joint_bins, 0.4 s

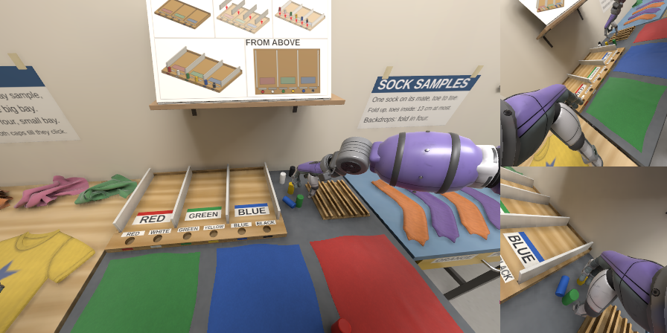R joints 95 92 -82 116 61 -43 37, 460 -401 86, 0 0 -100, 100 -1 0, 40, tips 15 19 124, 24 75 125, 6 74 125, -10 40 66. L joints 57 99 -26 123 114 -53 -27, 400 300 202, 0 0 -100, -64 77 0, 96, tips 15 12 123, 21 -106 124, 4 -106 125, -13 -107 122. Torso joints 397. Base. Head -28 36. Camera 175 -41 492, 71 -38 -59, -47 -88 0

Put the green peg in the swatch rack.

128 126 129 127 125 123 135 108 128 128 128 128 128 128 128 128 128 128 128 128 128 128 128 128 128 128 128 255 128 128 128 128 128 128 128 128 128 128 128 128 128 128 128 128 128 128
